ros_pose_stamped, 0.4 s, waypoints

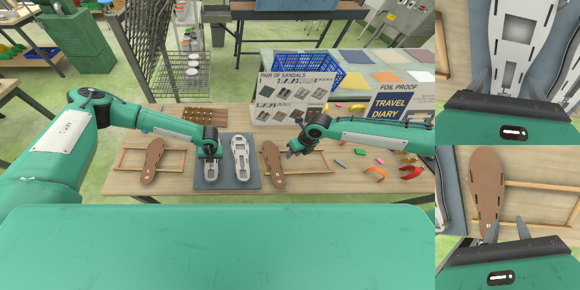R 461 -358 902, 0 1 -100, 30 -96 -1, 38. L 458 31 837, -1 0 -100, 1 -100 0, 84. Base. Head 0 57. Camera 126 -2 1504, 55 0 -84, 0 -100 0
right_pose: {position: {x: 0.4610, y: -0.3577, z: 0.9016}, orientation: {x: -0.989, y: -0.150, z: 0.000, w: 0.003}}
right_gripper: {position: 0.0378}
left_pose: {position: {x: 0.4579, y: 0.0310, z: 0.8365}, orientation: {x: 1.000, y: 0.004, z: -0.004, w: 0.000}}
left_gripper: {position: 0.0840}
base: {forward: 0.0000, left: 0.0000, turn_left: 0.000}
head: {pan: 0.000, tilt: 0.991}

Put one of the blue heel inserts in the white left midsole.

right_pose: {position: {x: 0.4610, y: -0.3575, z: 0.9017}, orientation: {x: -0.989, y: -0.150, z: 0.000, w: 0.003}}
left_pose: {position: {x: 0.4585, y: 0.0317, z: 0.8577}, orientation: {x: 1.000, y: 0.007, z: -0.004, w: 0.000}}
